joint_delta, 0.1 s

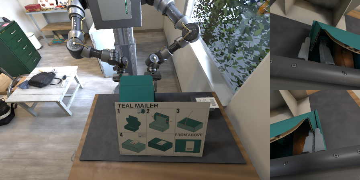R joints 62 1 -105 88 -43 -87 -28, 565 25 120, 87 -2 -49, -5 -100 -5, 2. L joints 62 39 -125 109 53 -65 -109, 568 234 123, 87 -1 -49, 2 -100 6, 24. Torso joints 829. Base. Camera 1108 172 731, -67 -7 -74, -2 100 -7

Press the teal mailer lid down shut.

R501502501499500508500502 L483552529573510514434500
